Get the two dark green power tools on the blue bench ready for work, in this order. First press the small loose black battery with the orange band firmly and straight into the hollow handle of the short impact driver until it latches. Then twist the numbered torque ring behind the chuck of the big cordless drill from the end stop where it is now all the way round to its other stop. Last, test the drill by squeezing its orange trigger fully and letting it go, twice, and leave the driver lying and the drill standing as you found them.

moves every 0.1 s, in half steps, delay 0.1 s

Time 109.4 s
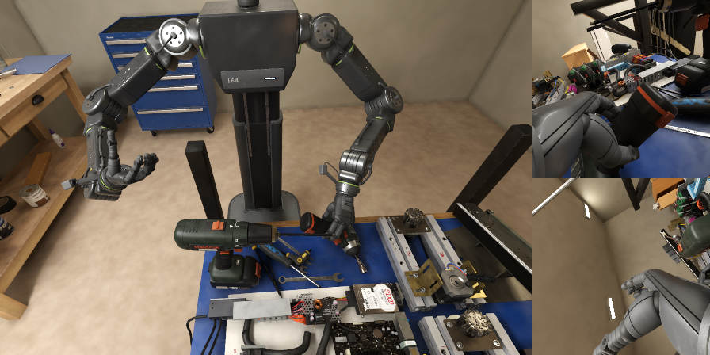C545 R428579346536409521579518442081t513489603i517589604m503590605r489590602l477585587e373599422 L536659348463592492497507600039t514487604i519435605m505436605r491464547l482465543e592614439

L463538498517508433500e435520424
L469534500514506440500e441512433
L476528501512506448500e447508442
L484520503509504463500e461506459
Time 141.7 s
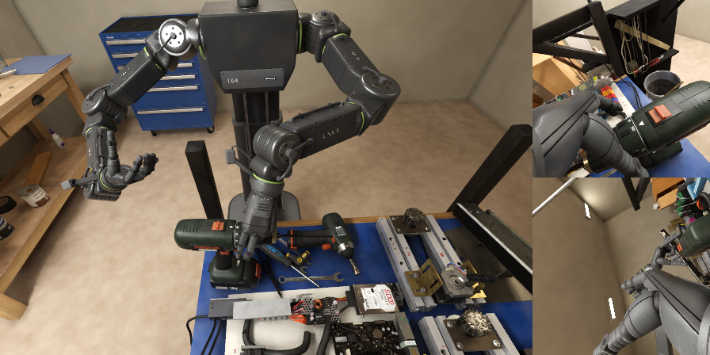C545 R427580346536409521579518442081t513489603i517589604m503590605r489590602l477585587e373599422 L485618321468593517503483598081t513510603i520411604m505411606r492466555l482466549e560577384

L522450526444504496500
L522446538430510488500
L520452547423516484500
L516466554419522476500
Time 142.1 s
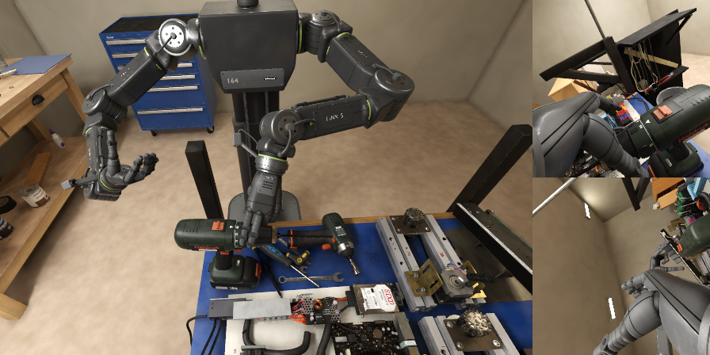C545 R427579347536409521579518442081t513489603i517589604m503590605r489590602l477585587e373599422 L488611324472595490505512599081t513510603i520411604m505411606r492466555l482466549e568577387

L512476559418526470500e549520530
L509488560419530464500e541520528
L504498556420532460500e532524526
L497512552425532453500e518524519
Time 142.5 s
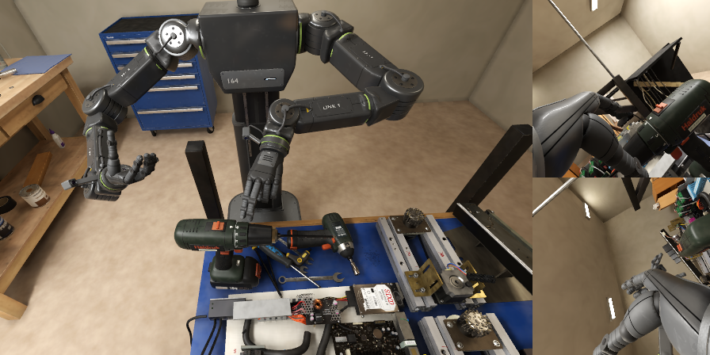C545 R427579346536409521579518442081t513489603i517589604m503590605r489590602l477585587e373599422 L491607331483586452524551582081t513510603i520411604m505410606r492466555l482466549e577579392

L491524545431532445500
L484536538436532438500
L478546531441532433500
L473554526446532428500
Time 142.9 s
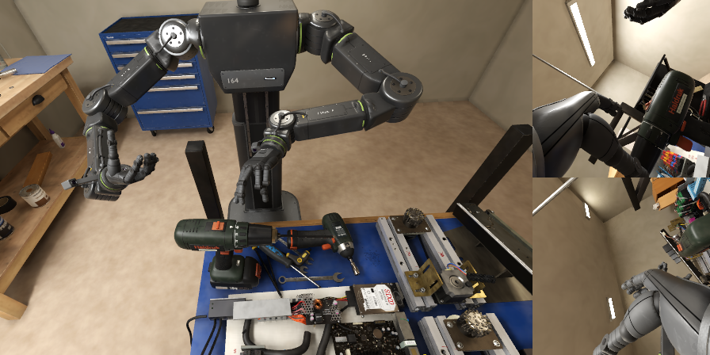C545 R427579347536409521579518442081t513489603i517589604m503590605r489590602l477585587e373599422 L489610337495565424554566553081t513510603i520411604m505410606r492466555l482466549e579583395

L470562521451530424500e468502482
L467566517455528422500e460494476
L464570514456526419500e449492470
L464572512458526419500e444490469
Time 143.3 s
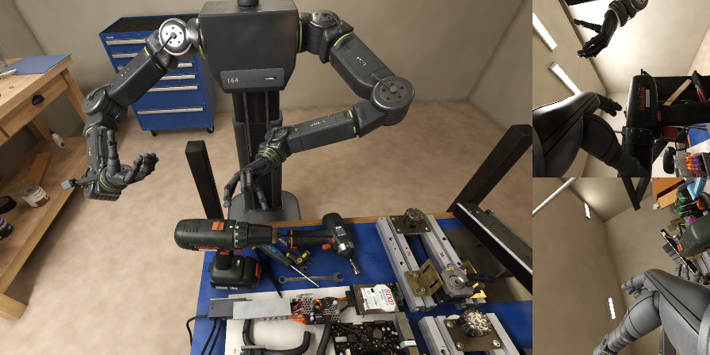C545 R427579346536409521579518442081t513489603i517589604m503590605r489590602l477585587e373599422 L485619339503542409585547525081t513510603i520411604m505410606r492466555l482466549e575584393

L463574510458526417500
L463574510460526417500
L465574507460524418500
L471564508464520428500
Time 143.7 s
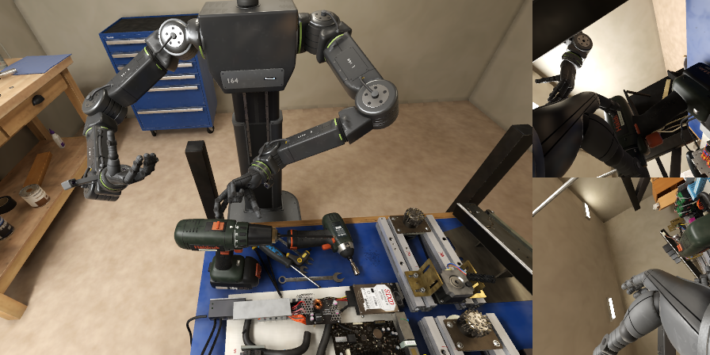C545 R427579346536409521579518442081t513489603i517589604m503590605r489590602l477585587e373599422 L478630340504518402600507505081t513510603i520411604m505410606r492466555l482466549e565583388

L477552507472516443500e455514491
L485532505482512461500e475512497
L493518504
hold
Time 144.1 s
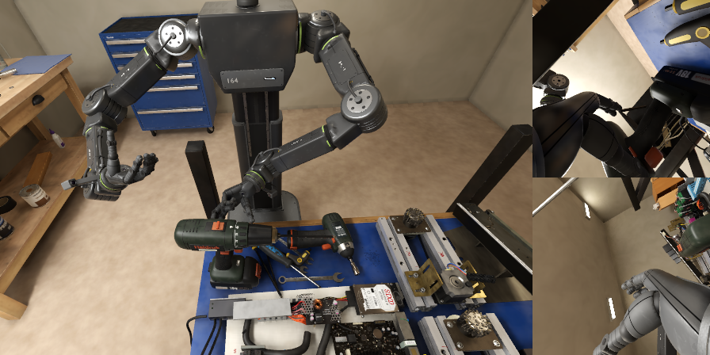C545 R427579346536409521579518442081t513489603i517589604m503590605r489590602l477585587e373599422 L474638341498502400597476498081t513510603i520411604m505410606r492466555l482466549e558585386

hold
hold
L502498489
L501498477
L501498457
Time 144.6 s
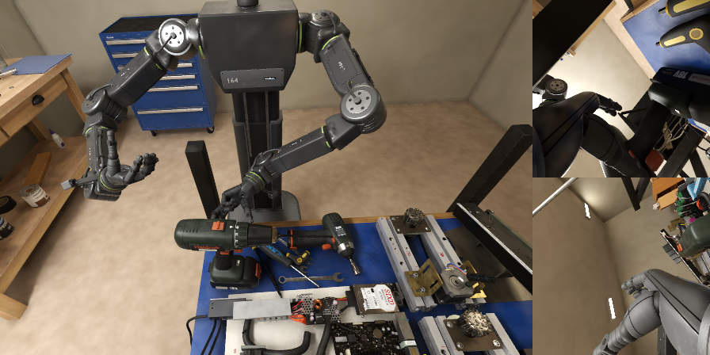C545 R427579346536409521579518442081t513489603i517589604m503590605r489590602l477585587e373599422 L474639341497502400597474497081t513510603i520411604m505410606r492466555l482466549e557585386

L500500443498502502500
L498500435
L498500435e483500495
L500500443e480496494
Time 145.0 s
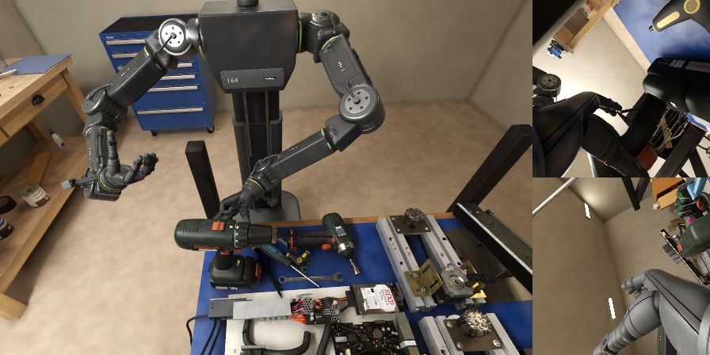C545 R427579346536409521579518442081t513489603i517589604m503590605r489590602l477585587e373599422 L474639332497501400597475497081t513510603i520411604m505410606r492466555l482466549e556585386

L499500457
L500500473500502500500
hold
hold
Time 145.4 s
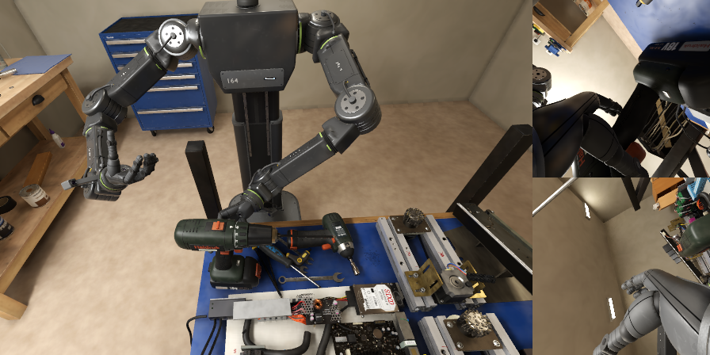C545 R427579346536409521579518442081t513489603i517589604m503590605r489590602l477585587e373599422 L473639324496501400597475496081t513510603i520411604m505410606r492466555l482466549e553585385

hold
hold
Lt500495501i500505501m500505499l501501501
Lt500489501i500511501m500511499
Lt500487501i500512501m500512500
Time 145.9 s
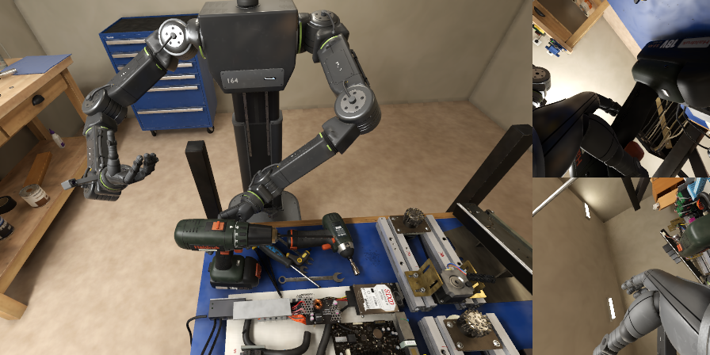C545 R427579346536409521579518442081t513489603i517589604m503590605r489590602l477585587e373599422 L473639324496501400597475496081t513509604i520412605m505412605r492466555l482467549e553585385

Lt500488500i500511500m500513500
Lt500493501i500503500m500502500
L503498503t500478501i499511502m500507500r500500498l500500498
Lt502462497i499519501m500513498
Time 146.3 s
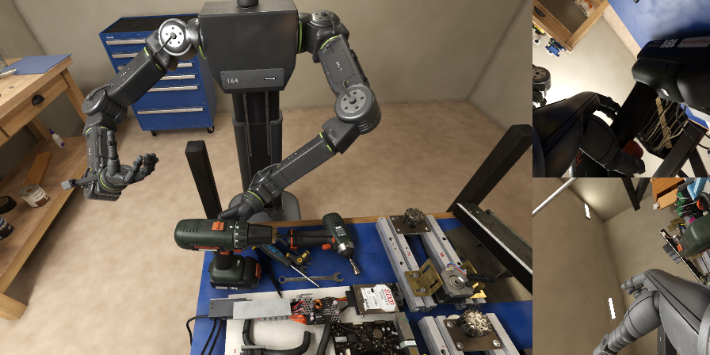C545 R427579346536409521579518442081t513489603i517589604m503590605r489590602l477585587e373599422 L473639323496501400597475496066t513501604i520420605m505425605r492466555l482467550e553585385

Lt502459494i499522500m500516497r500500497
Lt503462491i499526498m500518496l501500498
Li499526498r500500498
Lr500500498l501500498
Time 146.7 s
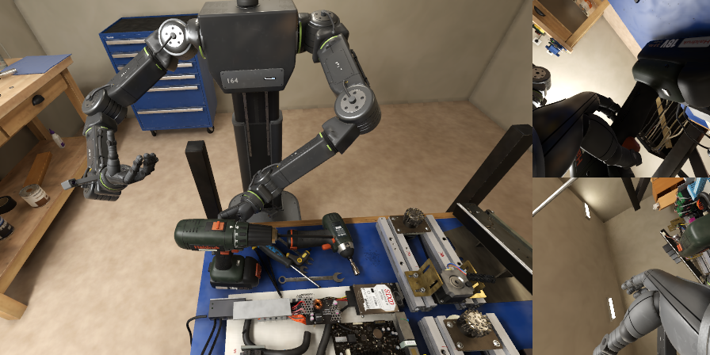C545 R427579347536409521579518442081t513489603i517589604m503590605r489590602l477585587e373599422 L473639324496501400597475496055t512493606i520422606m505428605r492466553l482467548e553585385

Lr500500498l500500498
Lr500500498
hold
Lr500499498l500499498
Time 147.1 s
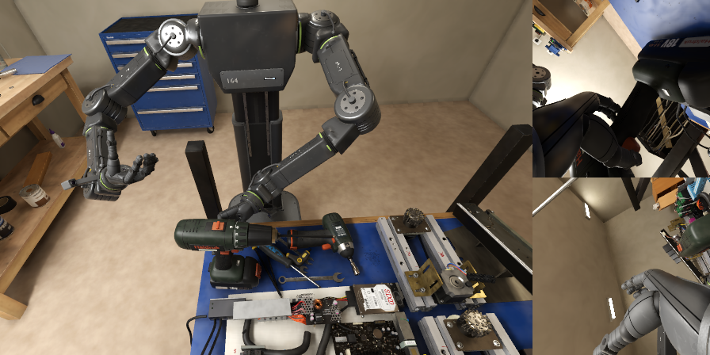C545 R427579346536409521579518442081t513489603i517589604m503590605r489590602l477585587e373599422 L473639324496501400597476496055t513493605i520422606m505429605r492467550l482467545e553585385

hold
hold
Lt501481498i499513500m500508499
Lt500501500i500501500m500501500r500501501l500501501
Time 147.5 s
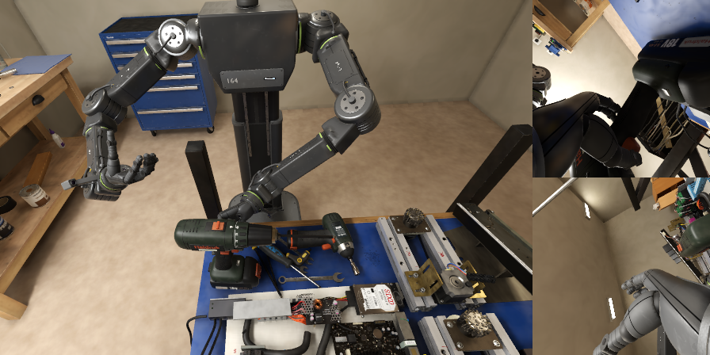C545 R427579346536409521579518442081t513489603i517589604m503590605r489590602l477585587e373599422 L473639324496501400597476496055t513493605i520422606m505429605r492466548l482466543e553585385

Li500499500m500499500
Lt500499500i500499500m500499500
Lt499497501i500500501m500499500
Li500499501m500499500
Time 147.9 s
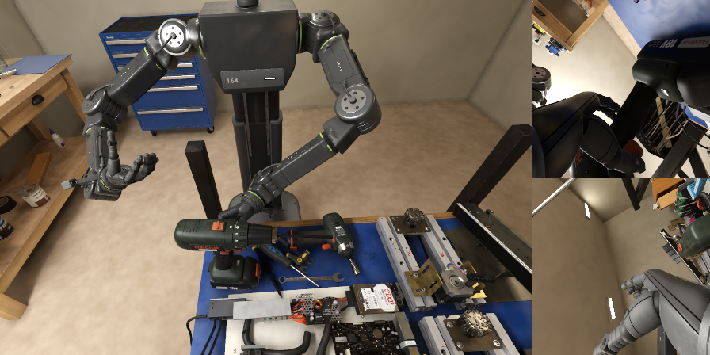C545 R428579346536409521579518442081t513489603i517589604m503590605r489590602l477585587e373599422 L473639324496501400597475496066t513500605i519419605m505425605r492467549l482467544e554585385

Lt499504500i500494500m500490500r500500502l500500501
Lt499511497i501493498m501482499
Lt499511497m501486500r500499504l500500503
Lt500506498m500495499l500500503
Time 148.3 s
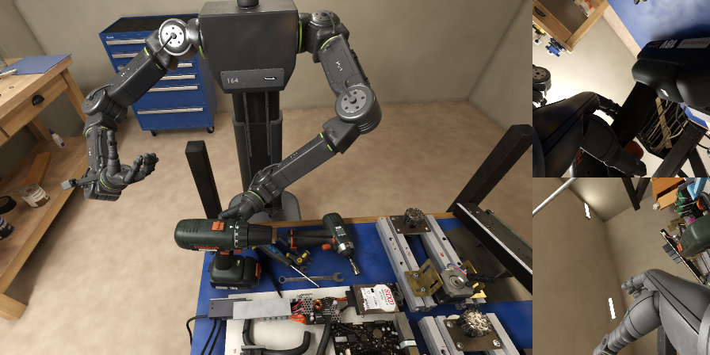C545 R427579346536409521579518442081t513489603i517589604m503590605r489590602l477585587e373599422 L473639324496501400597475496079t513505604i520413605m505415605r492467551l482467545e554585385

Lt500501500i500497499m500501500r500499503
Lr500500502
Ll501500502
hold
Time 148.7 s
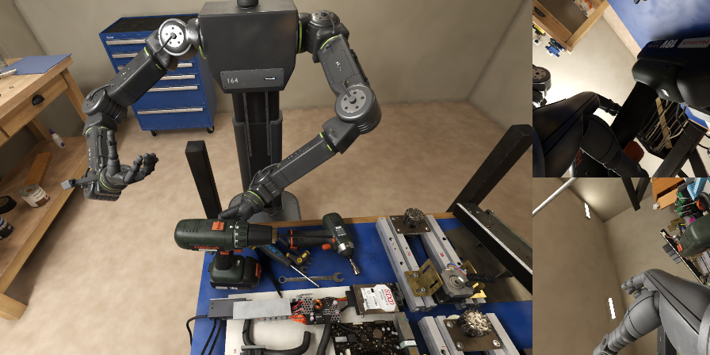C545 R427579346536409521579518442081t513489603i517589604m503590605r489590602l477585587e373599422 L473639324496501400597475496081t512511603i520412605m505410605r492466555l482467548e554585385

hold
Ll500500501
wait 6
Lt500489501i500506500m500506500
Lt500484501i500511500m500512500
Lt500485501i500512500m500512500
Lt500499500i500505500m500512500
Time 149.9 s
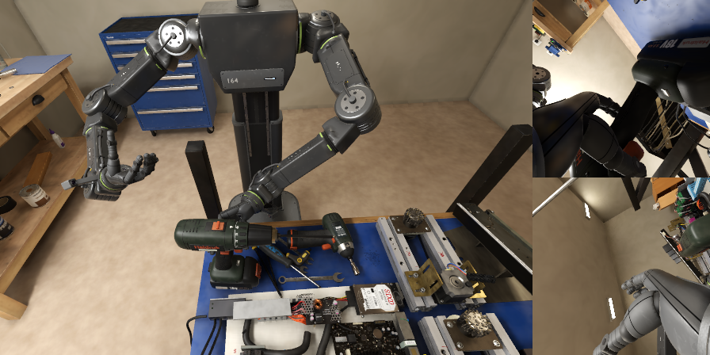C545 R427579346536409521579518442081t513489603i517589604m503590605r489590602l477585587e373599422 L473639324496501400597475496072t513502604i520418605m505416605r492466555l482467550e554585385

Lt500491501i500506501m500502500
Lt501474499i500514501m500507499r499500498l500500498
Lt502458493i499521500m500513498
Lt503457491i499524499m500516497r500500497l501500498
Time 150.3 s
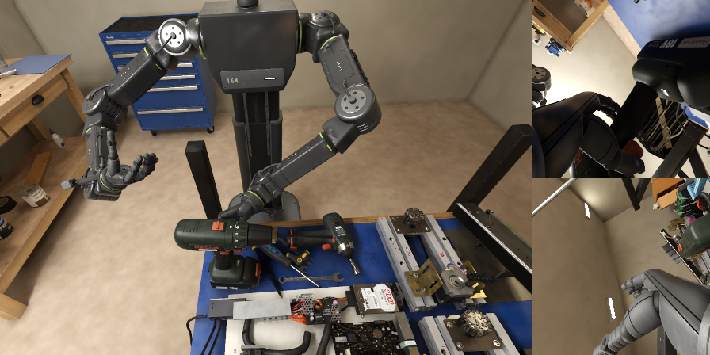C545 R427579346536409521579518442081t513489603i517589604m503590605r489590602l477585587e373599422 L473639324496501400597475496063t513498605i520420605m505425605r492466555l482467550e554585385

Lt504460489i499529497m499519496l501500498
Li499530497m499520496r500500498
Lt503465491i499525499m500517497r500500498l500500498
Lt502471494i499521499m500511498r500500498l500500498
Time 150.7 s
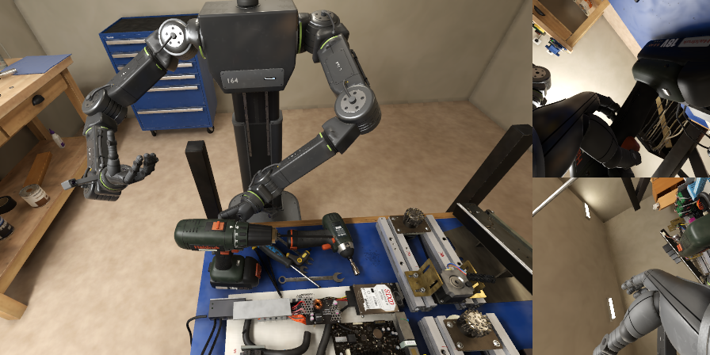C545 R427579346536409521579518442081t513489603i517589604m503590605r489590602l477585587e373599422 L473639324496501400597476496055t512492605i520422605m505428605r492466552l483467547e553585385

Lt501477496i500517500m500508499r500500498
Lt501482498i500515500m500506499r500500498l500500498
Lt501485498i500513500m501504499r500499498
Lt501486499l500499499
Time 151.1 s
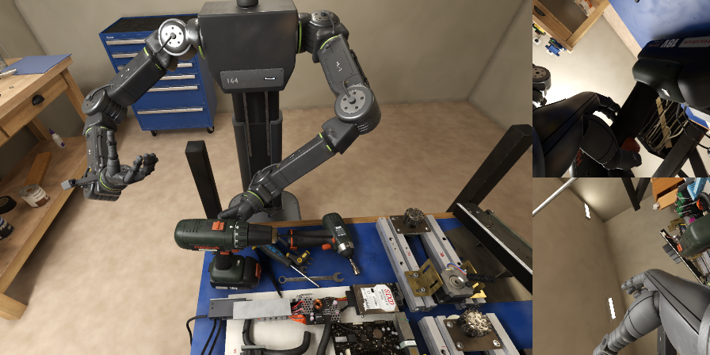C545 R427580346536409521579518442081t513489603i517589604m503590605r489590602l477585587e373599422 L473639324496501400597475496056t512494605i519422605m505428605r492467549l482467545e553585385

Lt501481498i500516500m500506499l500499499
Lt500488500i500509501m500504500
Lt500498500i500501500m500501500l500501500
Lt499500500i500499500m500499500r500501500
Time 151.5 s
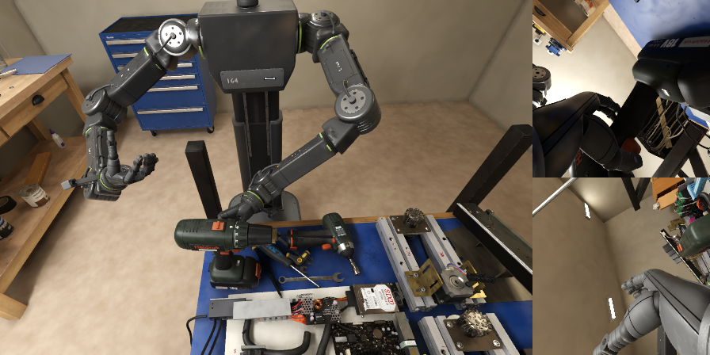C545 R427579346536409521579518442081t513489603i517589604m503590605r489590602l477585587e373599422 L473639324496501400597476496059t513496604i520421605m505427605r492466548l482466543e553585385

Lt500499500i500499500m500499500
Lt499498500i500499500m500499500
Lt499499500i500499500m500498500
Lt499505500i501494500m500493500r500500502l500500502
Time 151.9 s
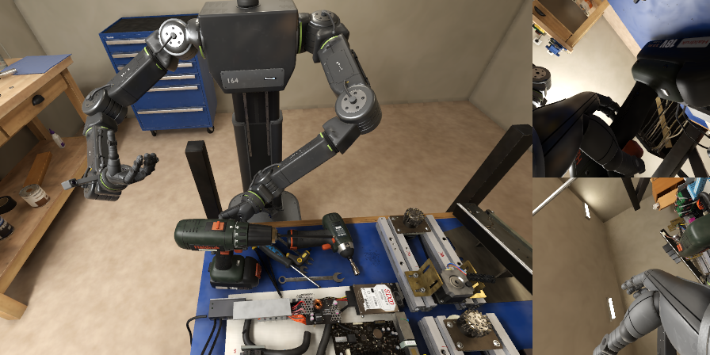C545 R428579346536409521579518442081t513489603i517589604m503590605r489590602l477585587e373599422 L474639324496501400597475496067t513501604i519418605m505425605r492466548l482467544e554585385

Lt499511499i501492499m501486500r500499504l501500503
Lt500512497r500500504l500499504
Lt500506499i500499500r500501503l500500503
Lt501500500m500498500r500501502l500500503
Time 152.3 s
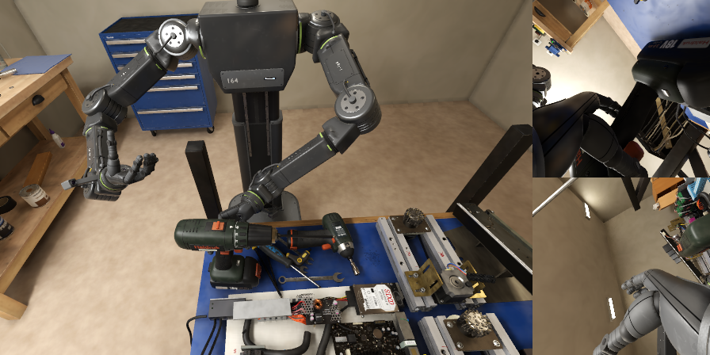C545 R427579346536409521579518442081t513489603i517589604m503590605r489590602l477585587e373599422 L473639324496501400597475496081t512511603i520410604m505412605r492466551l482467547e554585385

Lr500500502
Lt500498501
hold
Lr500500501
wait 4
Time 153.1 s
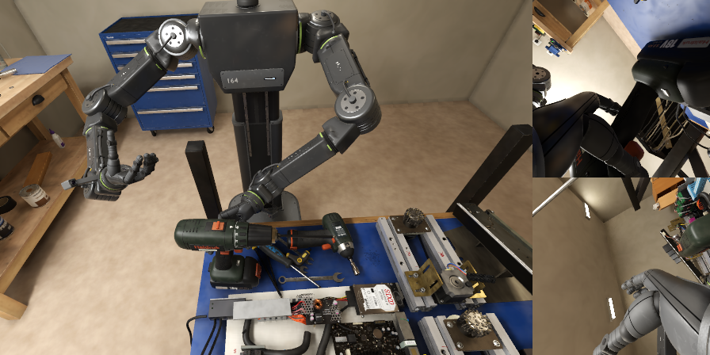C545 R427579346536409521579518442081t513489603i517589604m503590605r489590602l477585587e373599422 L473639324496501400597475496081t513510603i520411604m505410605r492467555l482467550e554585385

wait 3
L502498510
L501498526
L503498551
L504498575e517504505
L505498593e520506506
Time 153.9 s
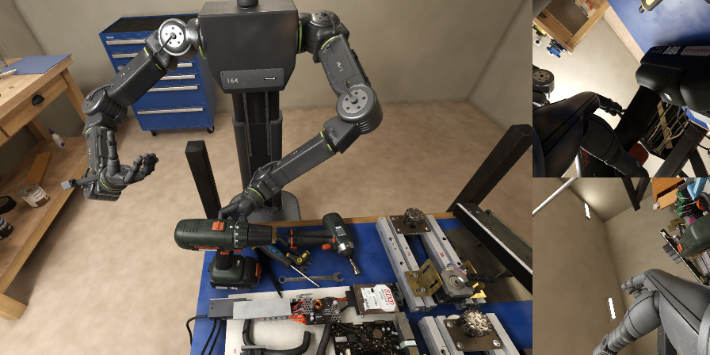C545 R427580346536409521579518442081t513489603i517589604m503590605r489590602l477585587e373599422 L473639328496501400597475496081t513510603i520411604m505410605r492467555l482467550e555585385

L507498603e518506506
L506498597
L505498581
L504498558
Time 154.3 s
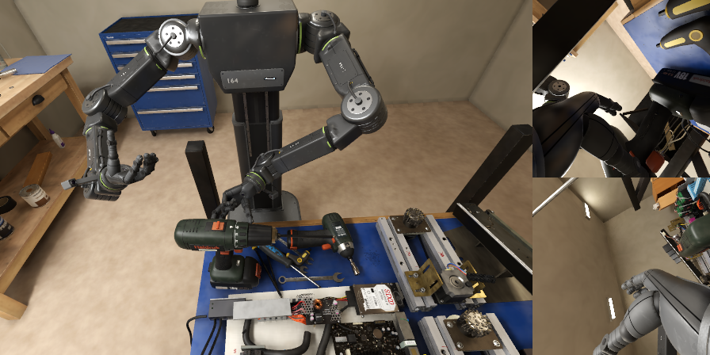C545 R427579347536409521579518442081t513489603i517589604m503590605r489590602l477585587e373599422 L474639343496501400597475496081t513510603i520411604m505410605r492467555l482467550e558586386

L503498534
hold
hold
hold
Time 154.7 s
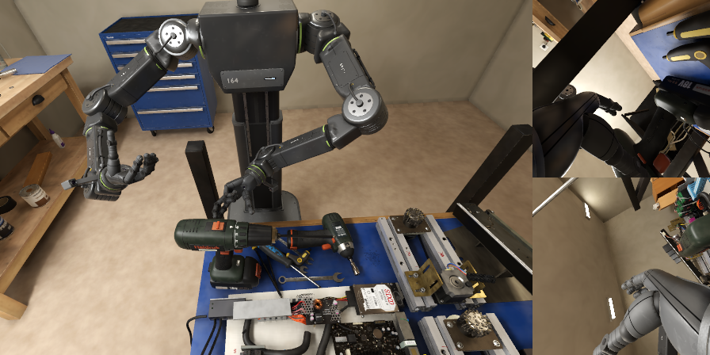C545 R427579346536409521579518442081t513489603i517589604m503590605r489590602l477585587e373599422 L474639349496501400597475496081t513510603i520411604m505410605r492467555l482467550e559587387

hold
hold
hold
hold
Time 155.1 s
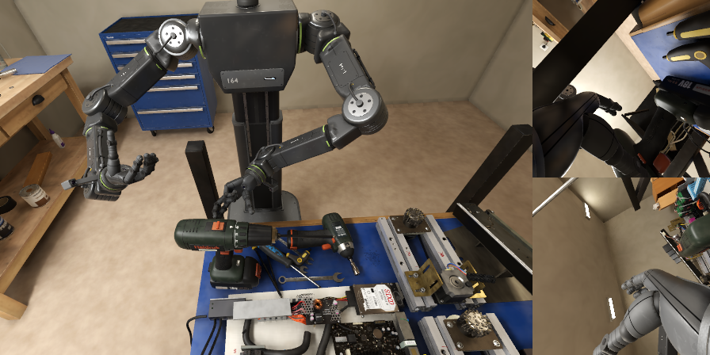C545 R427579346536409521579518442081t513489603i517589604m503590605r489590602l477585587e373599422 L474639349496501400597475496081t513510603i520411604m505410605r492467555l482467550e559587387

hold
hold
hold
hold
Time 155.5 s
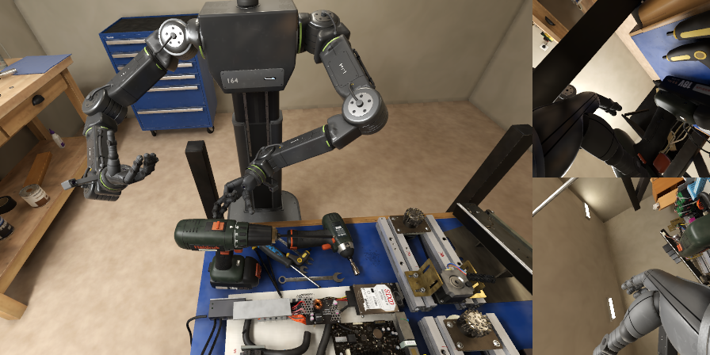C545 R427579346536409521579518442081t513489603i517589604m503590605r489590602l477585587e373599422 L474639349496501400597475496081t513510603i520411604m505410605r492467555l482467550e559587387

done
